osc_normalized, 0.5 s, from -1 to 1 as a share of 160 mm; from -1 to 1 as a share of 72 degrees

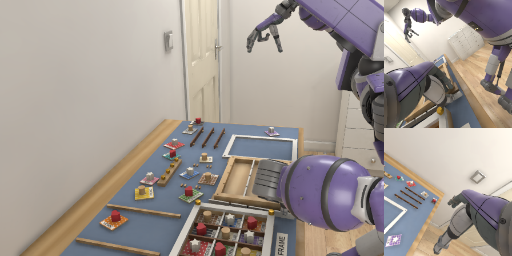R 417 -421 324, 0 0 -100, 100 0 0, 96, tips 15 -12 123, 23 106 124, 6 106 125, -9 40 66. L 291 213 46, -2 -29 -96, 5 95 -29, 13, tips 15 -33 124, 23 -61 126, 6 -61 125, -10 -40 66. Base. Camera 280 935 531, 29 -88 -37, -95 -30 -5

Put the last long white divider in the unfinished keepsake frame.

[0.000, 0.000, 0.000, 0.000, 0.000, 0.000, -1.00, 0.000, 0.000, 0.000, 0.000, 0.000, 0.000, 0.000, 0.000, 0.000, 0.000, 0.000, 0.000, -0.009, 0.003, -0.057, -0.007, 0.006, -0.007, 1.00, 0.004, -0.043, -0.009, -0.003, 0.028, -0.009, 0.000, 0.026, -0.012, 0.000, 0.000, -0.007, 0.000, 0.000, 0.000]
